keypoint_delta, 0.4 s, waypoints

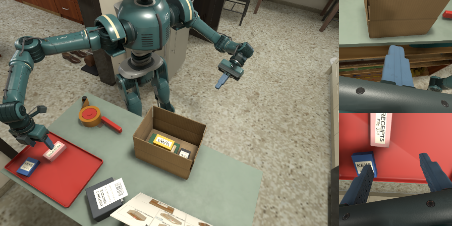R -472 738 395, 2 100 -1, 99 -2 -15, 69. L 265 646 678, -58 54 -62, -73 0 68, 0. Base. Camera 893, 4 79 62, 100 -6 0

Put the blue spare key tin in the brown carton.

R398567465501499512495500485 L500500500497500503503500497 B500500500
